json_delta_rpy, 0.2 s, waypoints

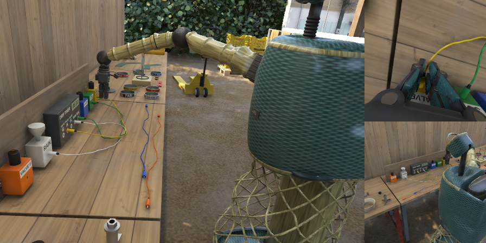R 797 -804 61, 3 0 -100, 17 99 0, 12. Base. Camera 706 878 575, -23 -90 -37, -97 21 9

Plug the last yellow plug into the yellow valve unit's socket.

{"arm": {"position": {"x": -0.7, "y": -0.4, "z": 0.3}, "grip": 0.22}}
